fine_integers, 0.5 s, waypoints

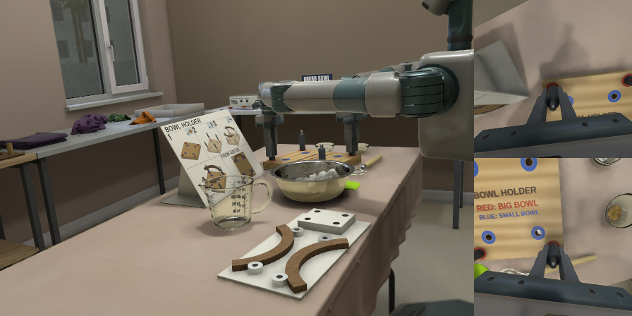R 506 -195 59, 1 0 -100, -26 -96 0, 25. L 763 7 61, 1 0 -100, -1 -100 0, 25. Base. Camera -358 1344 445, 69 -69 -22, -72 -69 -8
50561,-19505,5913,31101,-4164,119,2481,76277,657,6078,-31398,83,-157,2484,0,0,0

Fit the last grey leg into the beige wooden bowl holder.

50746,-19490,5623,31126,-4161,23,1483,76476,672,5519,-31382,76,-134,0,-5,-10,-3
